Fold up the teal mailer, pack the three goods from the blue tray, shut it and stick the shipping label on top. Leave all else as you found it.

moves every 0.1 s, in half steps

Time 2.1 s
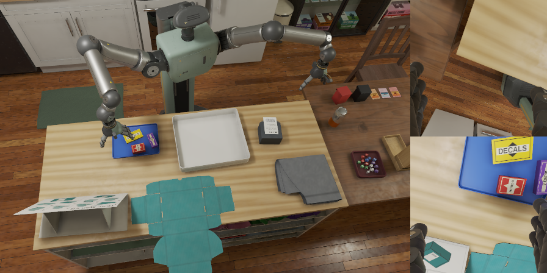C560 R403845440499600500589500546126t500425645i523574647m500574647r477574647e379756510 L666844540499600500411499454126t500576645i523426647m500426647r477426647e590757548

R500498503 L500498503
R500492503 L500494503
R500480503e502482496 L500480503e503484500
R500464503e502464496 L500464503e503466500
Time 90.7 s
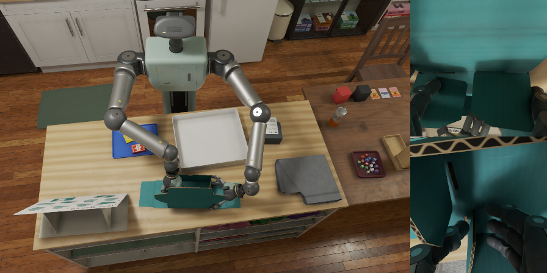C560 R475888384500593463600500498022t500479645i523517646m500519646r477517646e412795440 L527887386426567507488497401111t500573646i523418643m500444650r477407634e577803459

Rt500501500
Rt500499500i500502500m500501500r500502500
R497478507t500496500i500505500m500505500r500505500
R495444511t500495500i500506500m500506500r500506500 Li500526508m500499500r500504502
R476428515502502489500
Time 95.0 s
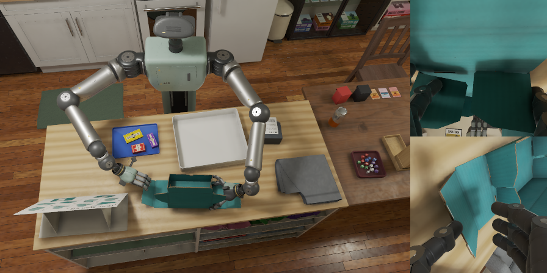C560 R439874392566573482571432481036t500472645i523524646m500525646r477524646e351803468 L527886386427568507488497401109t500573645i523419643m500445650r477406634e577802459

R515492504t500507499
Rt500503500
Rt500499500
hold
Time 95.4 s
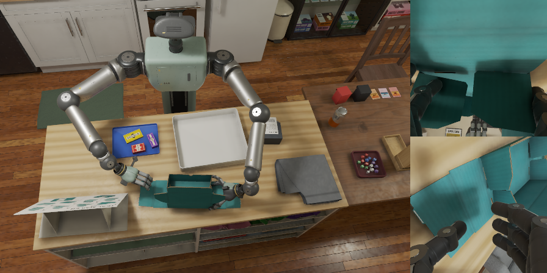C560 R441874392566573482570432481032t500475645i523524646m500525646r477524646e352803468 L527886386427568507488497401110t500573645i523419643m500446650r477406634e577802459

hold
hold
R498498501
hold
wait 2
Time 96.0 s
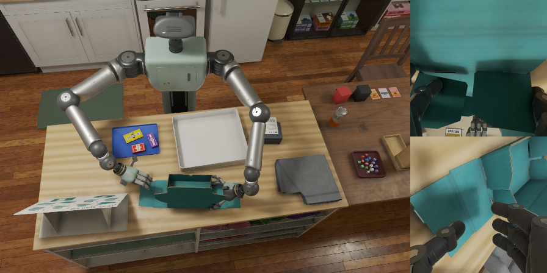C560 R440874392566573482570432481033t500474645i523524646m500525646r477524646e352803468 L527886386427568507488497401110t500573645i523419643m500446650r477406634e577802459

R465506503 Li500531509r500502501
R435516502
R440532501
R466540500
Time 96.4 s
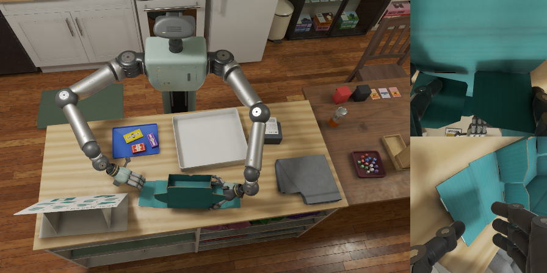C560 R430878392566573482570431481033t500474645i523524646m500525646r477524646e349805472 L527886386427568507488497401110t500573645i523419643m500446650r477406634e577803459

R486526500
R497508502
hold
hold
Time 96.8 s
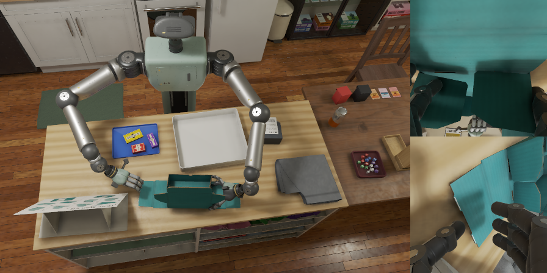C560 R428882392566573482570432481033t500474645i523524646m500525646r477524646e349806472 L527886386427568507488497401110t500573645i523419643m500446650r477406634e577803459

hold
hold
R503498500
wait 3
R506514501
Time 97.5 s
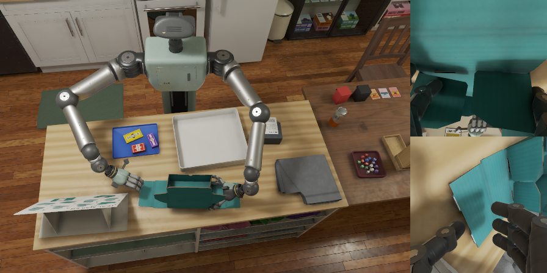C560 R429882392566573482570432481033t500474645i523524646m500525646r477524646e349806472 L527886386427568507488497401110t500573645i523419643m500446650r477406634e577803459

R510528500
R514532500
R514524500
R518512502
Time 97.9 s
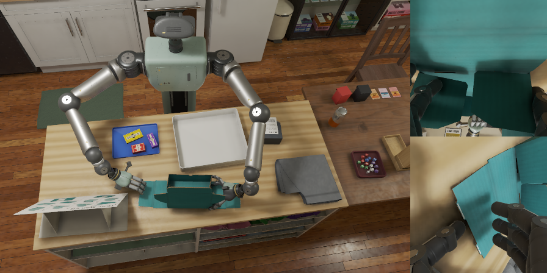C560 R431888392566573482570432481032t500475644i523524646m500525646r477524646e351809470 L527886386427568507488497401110t500573645i523419643m500446650r477407634e577803459

R521500502
R517484503t500499501
R512470504t500499501 Lr500501500
R514462502e503484493
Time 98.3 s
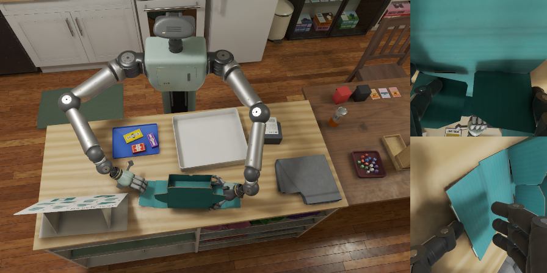C560 R434885392566573482571432481035t500472645i523524646m500525646r477524646e351808469 L527886386427568507488497401110t500573645i523419643m500446650r477407634e577803459

R517464503e505482489
R521464502t500502500
R524466503
R530468504t500503499
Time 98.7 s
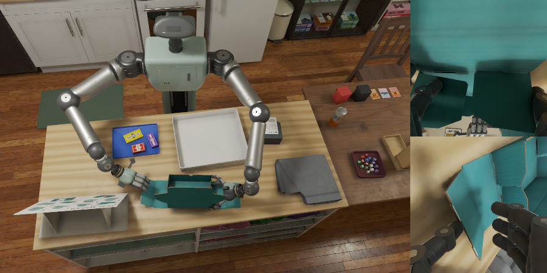C560 R438878392566573482571432481035t500472645i523524646m500525646r477524646e351805468 L527886386427568507488497401110t500573645i523419643m500446650r477407634e577802459

R531472502 Lt500483504r500499499
R521482502t500503500
R510492503
Rt500502500
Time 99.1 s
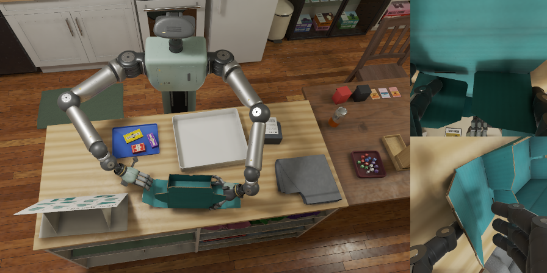C560 R441875392566573482571432481034t500474645i523524646m500525646r477524646e352804467 L527886386427568507488497401109t500573645i523419643m500446650r477407634e577802459

Rt500502500
R498496501
R486488500
R470484499 Lm500501500r500498499
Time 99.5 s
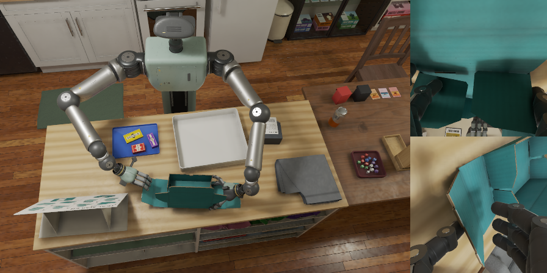C560 R439873392566573482570432481033t500474645i523524646m500525646r477524646e352803468 L527886386427568507488497401110t500573645i523419643m500446650r477407634e577802459

R464502494494504502500
R466526490488506501500
R471542486487508499500t500500499
R475548486487508499500t500499499 Lt500484505r500512507
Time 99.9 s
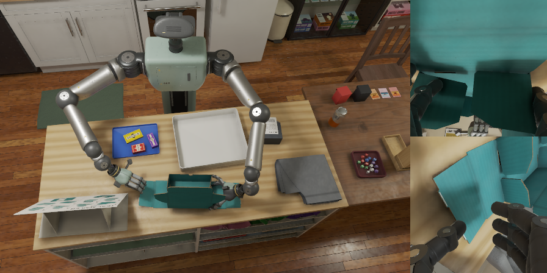C560 R432880389565571474570430483032t500475645i523524646m500525646r477524646e349806472 L527886386427568507488497401109t500573645i523419643m500446650r477405633e577802459

R486550490t500499500
R498546497496502498500
R527524500 Lt500483505r500507504
R550500504498502497500e516506481
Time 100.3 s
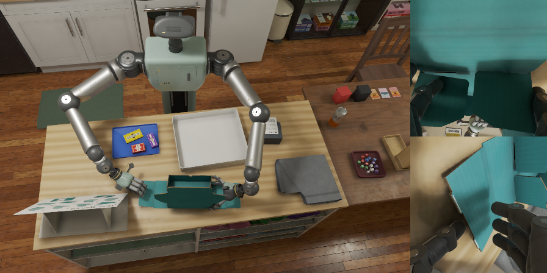C560 R434887388566570471568429484033t500474645i523524646m500525646r477524646e349810472 L527886386427568507488497401110t500574645i523420644m500446650r477409636e577803459

R552468505496500488500e507498493
R538446505494500482500
R530436504496500483500
R530436504496498488500
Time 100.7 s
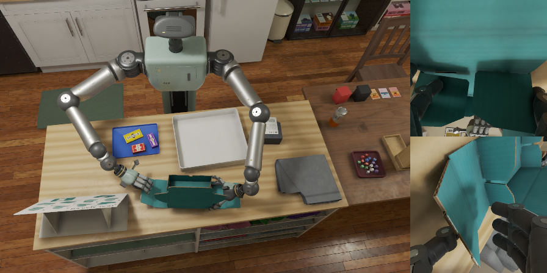C560 R442876388573561469560421486034t500473645i523524646m500525646r477524646e349810472 L527886386427568507488497401110t500574645i523420644m500446650r477409636e577803459

R538440502497494490500
R548448502500490493500
R554454503498486494500
R556462502498484494500
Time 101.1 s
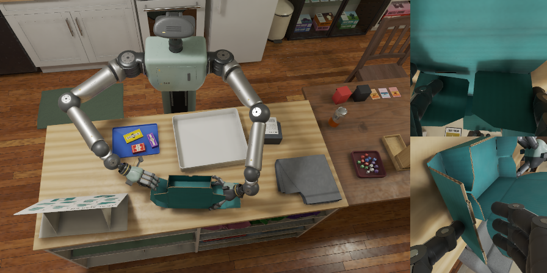C560 R453866388578557474557418492034t500473645i523524646m500525646r477524646e351808469 L527886386427568507488497401110t500574645i523420644m500446650r477409636e577803459

R561468503500482493500e535492460 Lm500499500r500505503
R567476504500480493500
R564488504499482496500
R556500502499486496500t500500499i500501500m500501500r500501500
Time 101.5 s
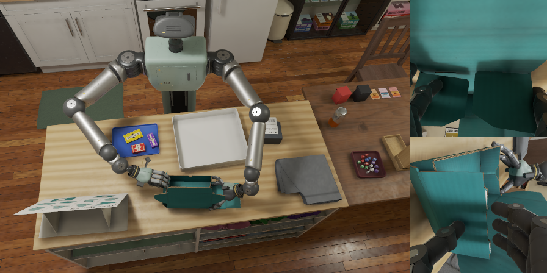C560 R466861389583553485554416499033t500474645i523524646m500525646r477524646e359807461 L527886386427568507488498401110t500574645i523420644m500446650r477409636e577802459

R520522503499492496500
R482542503t500497500i500502500m500502500r500502500
R465556503m500501500
R465562503t500496501
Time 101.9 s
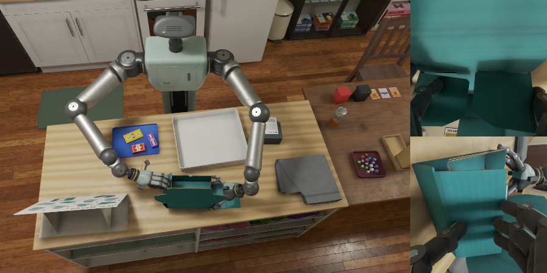C560 R464868389585551487552414502030t500479642i523538648m500526646r477526646e360810461 L527886386427568507488498401110t500574645i523420644m500446650r477410636e577803459

R478566503t500494502i500489498
R493568505503500500500t500494503i500493498m500499500r500499500
R515560504503500498500t500494504i500488498m500497500r500497500
R531546505502500496500t500495504i500489498m500495499r500495499
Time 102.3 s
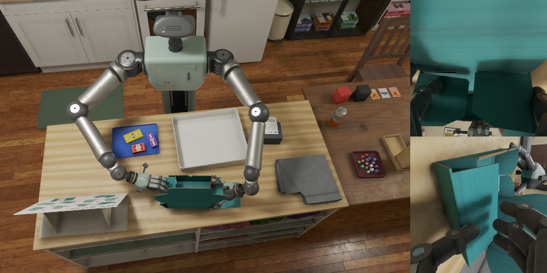C560 R463876388586550487551414501013t500494636i523533646m500525646r477525646e361814461 L527887386427568507489498401110t500574645i523420644m500446650r477410636e576803459

R531542505500500497500t500479508i500493500m500502500r500502500
R525546507t500471511e521520488 Lr500504503
R515544507t500464514
R507544507t500458515
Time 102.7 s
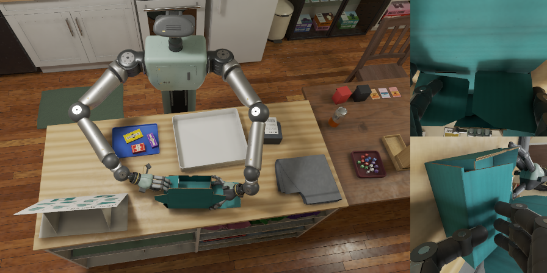C560 R466877388586548486549413503008t500501631i523528647m500527646r477527646e363816460 L527886387427568507489498401110t500574645i523420644m500446650r477409636e576803458

Rt500451515
Rt500447515
Rt500440514 Lr500503502
R507546507506500508500t500440513i500499500m500499500r500499500
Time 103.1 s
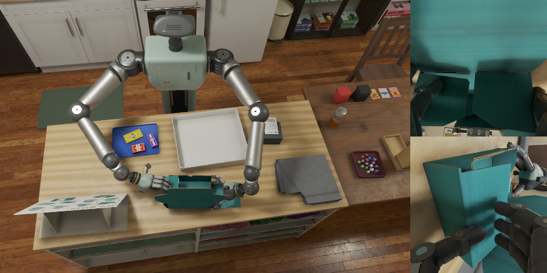C560 R466876388586549486549413503012t500498632i523527647m500527646r477527646e363816460 L527886387427568507489498401110t500574645i523420644m500446650r477409636e576803458

R512548506506502523500t500440513
R516550506505502535500t500442512i500499500
R517552507505500541500t500443512i500499500
R519556509506500543500
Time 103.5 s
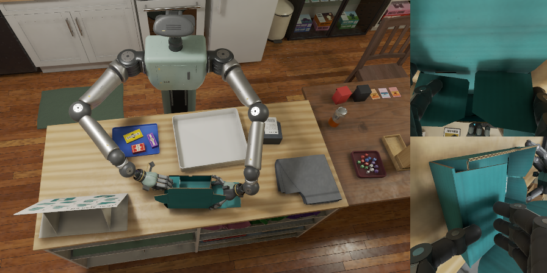C560 R468875388572568486569427503015t500494634i523526647m500526646r477526646e367808455 L527886387427568507489498401111t500574645i523420644m500446650r477409636e576803458

R516560513506502543500t500444511
R516564516503502542500
R517568520503502542500t500446511e564480462
R502502499500500500500t500448511m500499500r500499500 L502502499500500500500
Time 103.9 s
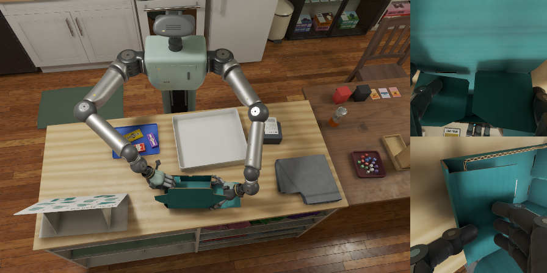C560 R469874388552584484585448503021t500487635i523525646m500526646r477526646e377797449 L527887387427568507489499401111t500574645i523420644m500446650r477409636e576803458

R498504497501498487500t500449511i500500501
Rt500455506
hold
Rt500462504
